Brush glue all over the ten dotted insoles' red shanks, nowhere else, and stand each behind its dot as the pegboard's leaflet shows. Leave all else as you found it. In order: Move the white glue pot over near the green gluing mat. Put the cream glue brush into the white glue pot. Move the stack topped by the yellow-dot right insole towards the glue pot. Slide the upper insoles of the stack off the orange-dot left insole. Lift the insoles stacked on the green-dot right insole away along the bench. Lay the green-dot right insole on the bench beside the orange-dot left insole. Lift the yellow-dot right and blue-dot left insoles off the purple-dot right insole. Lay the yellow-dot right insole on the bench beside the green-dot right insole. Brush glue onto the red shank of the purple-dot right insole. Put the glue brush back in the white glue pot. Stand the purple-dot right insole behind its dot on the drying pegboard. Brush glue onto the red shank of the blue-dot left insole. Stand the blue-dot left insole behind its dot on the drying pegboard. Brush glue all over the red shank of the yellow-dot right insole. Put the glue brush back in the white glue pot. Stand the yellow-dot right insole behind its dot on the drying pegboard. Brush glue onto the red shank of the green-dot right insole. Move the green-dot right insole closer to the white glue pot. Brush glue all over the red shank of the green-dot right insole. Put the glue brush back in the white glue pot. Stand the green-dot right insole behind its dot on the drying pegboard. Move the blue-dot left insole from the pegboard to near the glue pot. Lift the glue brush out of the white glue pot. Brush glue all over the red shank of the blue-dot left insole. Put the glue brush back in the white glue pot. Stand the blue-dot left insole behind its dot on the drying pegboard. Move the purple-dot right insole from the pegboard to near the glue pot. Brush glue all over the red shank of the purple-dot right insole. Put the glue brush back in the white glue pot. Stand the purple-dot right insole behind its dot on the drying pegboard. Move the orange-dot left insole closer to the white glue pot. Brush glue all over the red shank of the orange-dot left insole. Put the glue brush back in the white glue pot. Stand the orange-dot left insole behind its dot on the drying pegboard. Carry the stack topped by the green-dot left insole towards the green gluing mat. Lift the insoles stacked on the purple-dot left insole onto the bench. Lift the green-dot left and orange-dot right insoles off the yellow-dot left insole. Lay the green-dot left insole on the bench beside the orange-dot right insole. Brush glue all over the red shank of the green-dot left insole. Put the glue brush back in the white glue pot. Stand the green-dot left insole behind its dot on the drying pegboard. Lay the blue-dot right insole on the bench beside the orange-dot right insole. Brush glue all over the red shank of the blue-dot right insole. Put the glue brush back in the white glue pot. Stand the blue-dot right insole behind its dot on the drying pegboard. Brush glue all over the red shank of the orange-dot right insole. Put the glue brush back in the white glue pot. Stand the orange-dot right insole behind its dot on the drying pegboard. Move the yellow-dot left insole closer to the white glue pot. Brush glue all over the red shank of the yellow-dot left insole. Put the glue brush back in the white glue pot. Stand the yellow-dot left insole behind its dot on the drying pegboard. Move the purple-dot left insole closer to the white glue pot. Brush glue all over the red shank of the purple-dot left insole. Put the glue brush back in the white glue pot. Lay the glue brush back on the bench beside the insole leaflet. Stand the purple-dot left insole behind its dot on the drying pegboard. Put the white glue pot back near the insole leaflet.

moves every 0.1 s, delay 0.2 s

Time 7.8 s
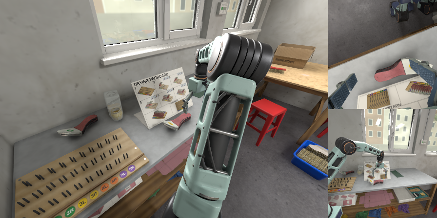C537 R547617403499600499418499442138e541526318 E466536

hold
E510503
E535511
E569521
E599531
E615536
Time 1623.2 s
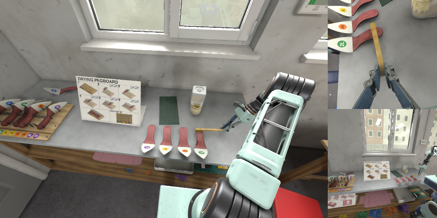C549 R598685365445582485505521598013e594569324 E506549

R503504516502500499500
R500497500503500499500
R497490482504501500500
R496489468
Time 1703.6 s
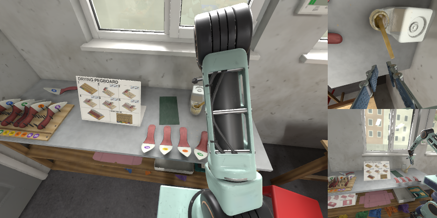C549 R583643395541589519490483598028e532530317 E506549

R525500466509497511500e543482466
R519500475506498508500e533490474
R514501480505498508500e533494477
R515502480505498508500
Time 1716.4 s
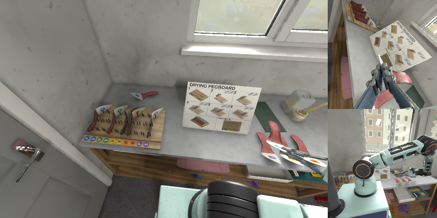C549 R642648315440537571524424560003e628562237 E506549

B500536500
B500534500
B500533500
B500532500
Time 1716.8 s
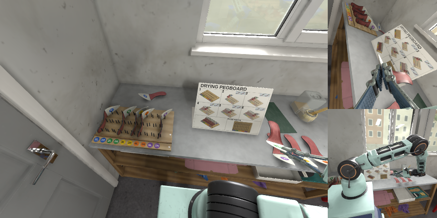C549 R642648315440537571524424560003e628562237 E506549

B500530500
B500529500
B500527500
B500525500
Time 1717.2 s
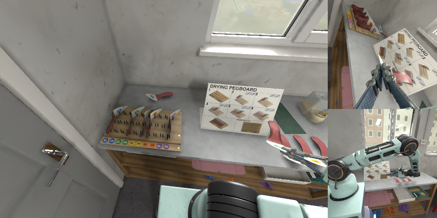C549 R642648315440537571524424560003e628562237 E506549

B500523500
B500521500
B500519500
B500517500
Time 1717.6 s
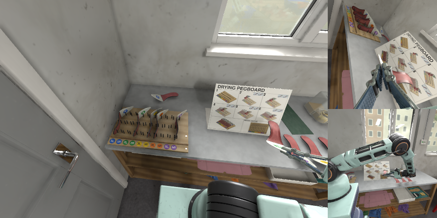C549 R642648315440537571524424560003e627562237 E506549

B500515500
B500512500
B500510500
B500508500
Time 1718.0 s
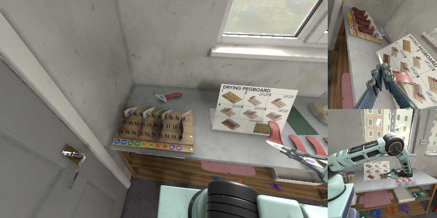C549 R642648315440537571524424560003e627562237 E506549

B500505500
hold
hold
hold
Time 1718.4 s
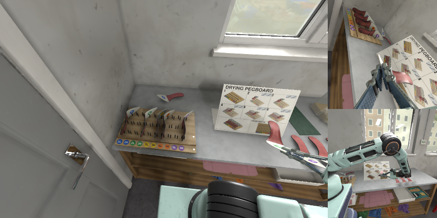C549 R642648315440537571524424560003e626562237 E506549

hold
R494495503501498497500
R486488507503495493500
R473479513505491487500
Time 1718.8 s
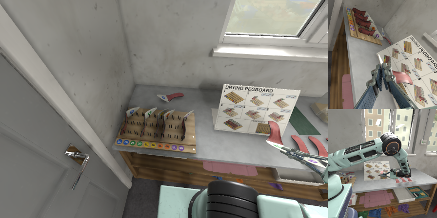C549 R642648315440537571523424560003e626562238 E506549

R462473519507487482500
R454473523509483479500
R450475525510481478500
R449478526511479478500
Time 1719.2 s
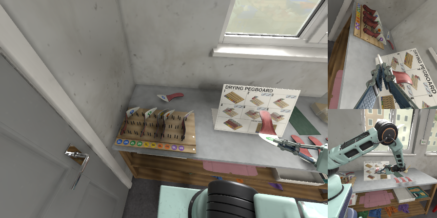C549 R628638321438545565496416554003e620549239 E506549

R448480526511478479500e477470510
R448483526511478480500e479475511
R449485526511477481500e479477513
R449487526511476481500e482481516
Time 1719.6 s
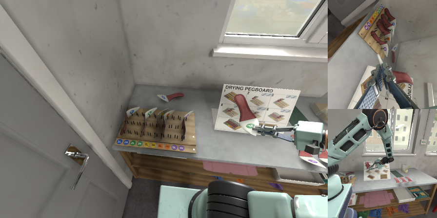C549 R605629332436556553454417532003e609533243 E506549

R449490526511476482500
R448492526511475484500
R449494526511475485500
R449497526511474486500
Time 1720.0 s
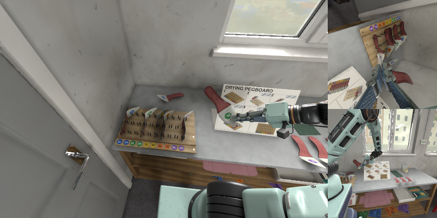C549 R582624343437566540427432496003e600524250 E506549

R448499527511474487500
R449501527511474488500
R449504526511473488500
R449506526511472490500
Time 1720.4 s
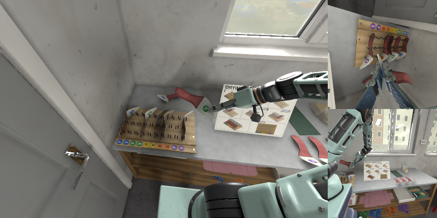C549 R559623354438574526424452455003e596522262 E506549

R449508526510472491500
R449511526510471492500
R449513526510471493500
R449516526510471494500
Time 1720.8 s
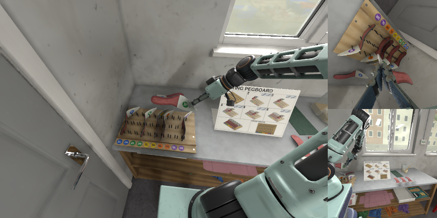C549 R536627365442580511447472420003e594525281 E506549

R448518527509470495500
R448520527509470496500
R450522526509471497500
R450525525508471498500
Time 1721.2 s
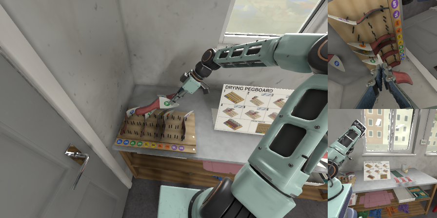C549 R513634376447584496488487402003e588535305 E506549

R450527525507470499500
R452529525507471501500
R453530524507472502500
R457532523506475502500
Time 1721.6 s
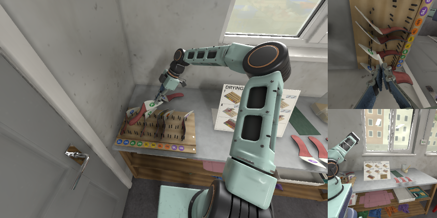C549 R493644385453587483528497404003e572552328 E506549

R462533520505478502500
R473527515503484502500
R484517509502490502500
R494507504
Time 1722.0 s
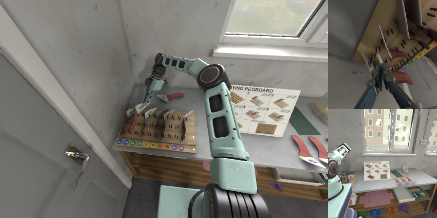C549 R472659395460587471566506425003e548575342 E506549

R498502502501499500500
hold
R501500500
hold
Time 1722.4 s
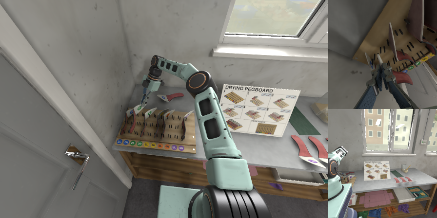C549 R469663397461587470571508430003e539583343 E506549

hold
R504501502499501501500
R509504504499502501500
R511505505499502501500
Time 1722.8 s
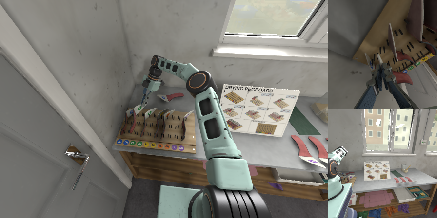C549 R469663397460587470571508430003e540583343 E506549

R510505504499502501500
R506503503
R502501501
R500505500
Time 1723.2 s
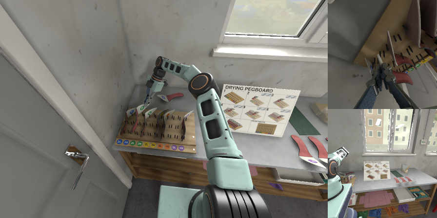C549 R473665399458586470568508427003e542585344 E506549

R500510500
R500514500
R500516500
R499516500
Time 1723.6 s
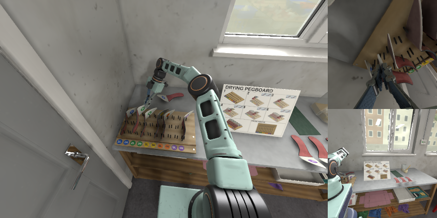C549 R474668399458586470568508427003e542586344 E506549

R499515500
R500514500
R501511500
R500506500
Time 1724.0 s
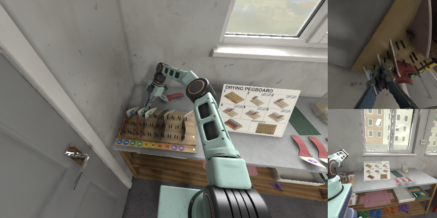C549 R474675399458586470568507427003e540591344 E506549

R500502500
hold
hold
R500501500500500500510
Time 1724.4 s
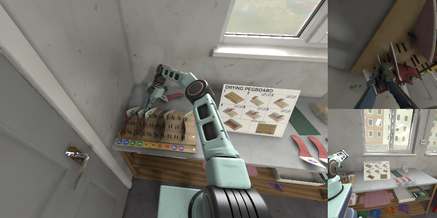C549 R474677399458586470568508427003e540593344 E506549

R500501500500500500507
R500500500
hold
R500495500
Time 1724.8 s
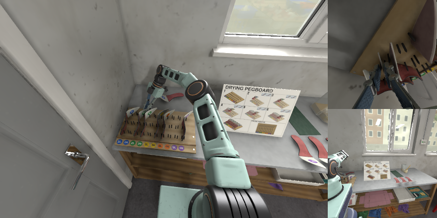C549 R474677399458586470568508427013e540593344 E506549

R500487500
R502476499500499498500
R507466498501497495500
R515467497504492489515e497470496
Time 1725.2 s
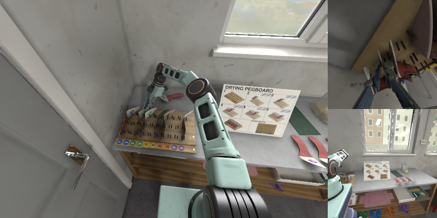C549 R474673399458586470568507427013e540591344 E506549

R526476496507486481500e490470495
R531484498509482476500
R533489503510480476500
R532491508511479476500
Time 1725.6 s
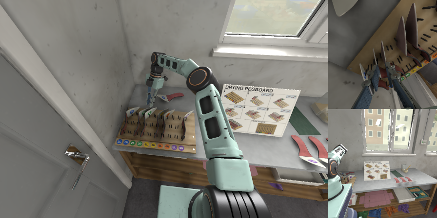C549 R482661398482595473579498439026e539578343 E506549

R529492513511478477500
R523494517511477479500
R518496520511476480500
R513499524511475480500
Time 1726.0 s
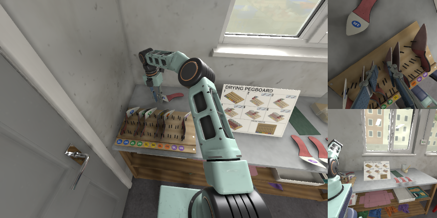C549 R496657403521597491591477464028e531568340 E506549

R506502526510474481500
R499506527510473482500
R492510527509473483500
R485516527509473484500e479513498
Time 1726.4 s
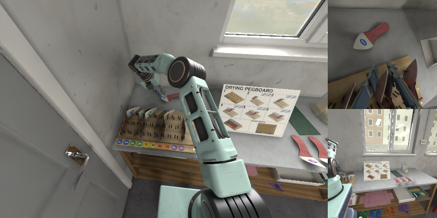C549 R500657413545587519589455494028e523565337 E506549

R478523526508472485500e479518499
R477525521507476487500e480520499
R482521513505484492500
R489514507503491496500
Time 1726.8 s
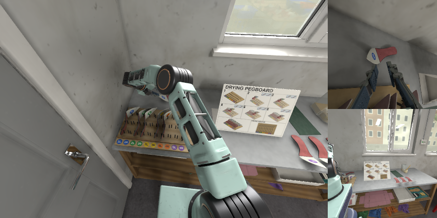C549 R493665424550572549573435521028e513570336 E506549

R495507503501495499500
hold
hold
hold
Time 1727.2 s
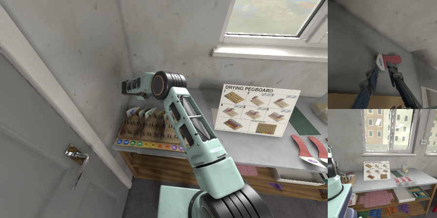C549 R489670427548567557566430527028e509575335 E506549

R501506500500500500497
R503513501
R505519504500499500500
R506520507
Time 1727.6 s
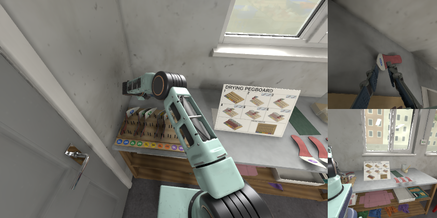C549 R490672427547567557567430527025e509575336 E506549

R509519509500499500500
R509516511
R509512510
R507509508
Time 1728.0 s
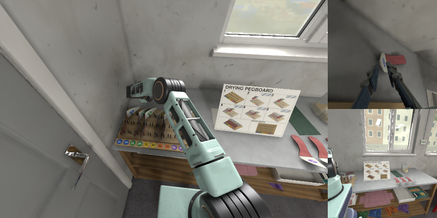C549 R493680430547567557566430528025e509582337 E506549

R504505505
hold
hold
R500500500500500500475
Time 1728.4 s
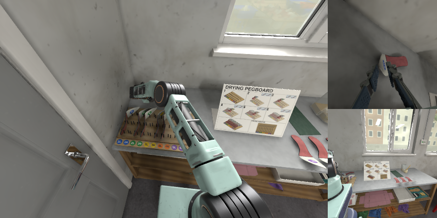C549 R495683433547567558566430528025e510587338 E506549

hold
hold
hold
hold
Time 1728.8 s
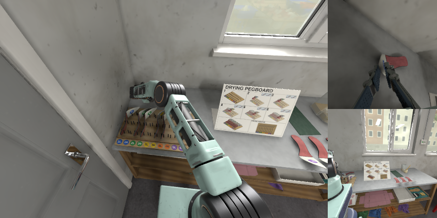C549 R495683433547567558566430528009e510587338 E506549

hold
hold
hold
R499492499502501499500
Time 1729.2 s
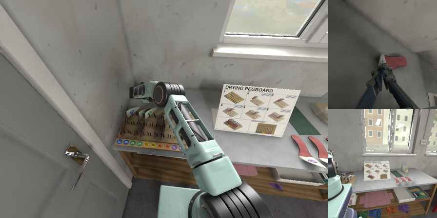C549 R495683433548566558565429527003e510587338 E506549

R502483499504504497500
R516471498504511501500
R532465495503519506500
R543465492502524511500e528472504
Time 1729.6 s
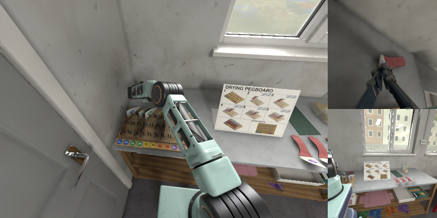C549 R496678433552563558565427521003e508586337 E506549

R548469488502527514500e536471504
R550471484503528515500e538468502
R548473481503528515500e538469499
R546474478504528514500
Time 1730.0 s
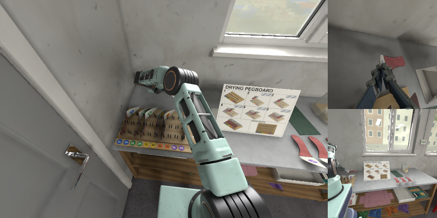C549 R515664429557571541580440492003e519573338 E506549

R545476475504529514500
R543478473504529514500
R541479471504529513500
R539481470504529512500
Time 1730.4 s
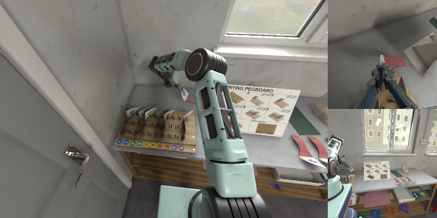C549 R535653419553582522580460454003e536559337 E506549

R537482469504528512500
R535484468504529512500
R534485467504529512500e534477477
R532486467504529512500e533477475
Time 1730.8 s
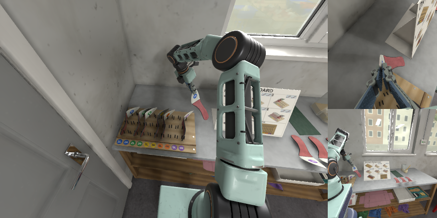C549 R551644407543590507559478422003e551546330 E506549

R531487467505529511500e529477472
R529489467505530511500
R528491466504530511500
R527492467504529511500
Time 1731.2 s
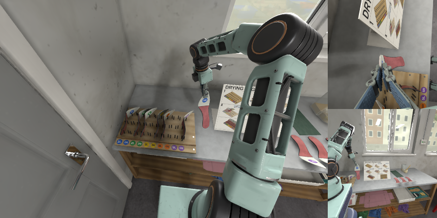C549 R565639392527596498522492403003e565535318 E506549

R526494468505529510500
R525496469505528510500
R523498472504526509500
R519500479503520507500
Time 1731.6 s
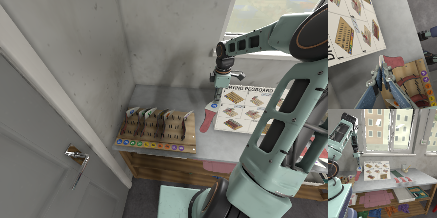C549 R577635379510599498478500403003e574526304 E506549

R513501486501513504500
R506501493500506502500
hold
hold
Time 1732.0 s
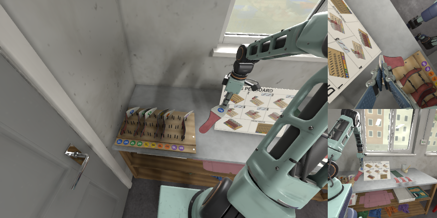C549 R584635370500600500453500412003e578521294 E506549

hold
B500499500
B500497500
B500494500
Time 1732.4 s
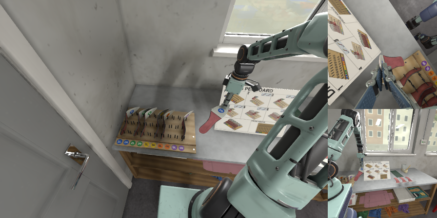C549 R584635370500600500452500412003e578521294 E506549

B500491500
B500489500
B500486500
B500483500
